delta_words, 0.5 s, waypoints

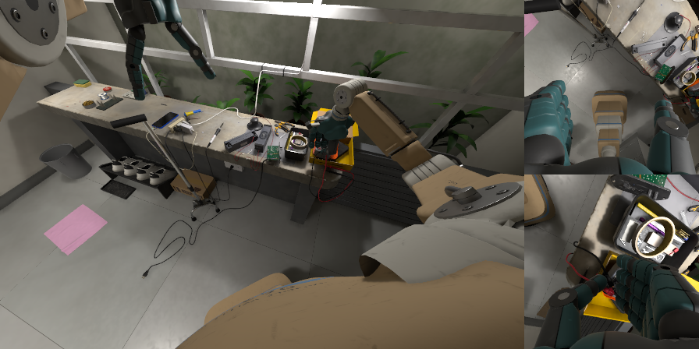R 269 524 584, -1 98 17, -15 -17 97, 16, tips 0 -22 180, 43 19 183, 14 19 183, -14 19 183, -43 19 183. L -239 200 506, 0 100 1, 91 0 42, 156, tips 0 97 180, 43 -93 183, 14 -93 183, -14 -93 183, -43 -93 183. Camera 635, 0 78 63, 100 0 0

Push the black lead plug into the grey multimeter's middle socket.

R down 9 away 1 open 1t500499500i500500500m500500500r500500500l500500500 L right 0 tipnear 1
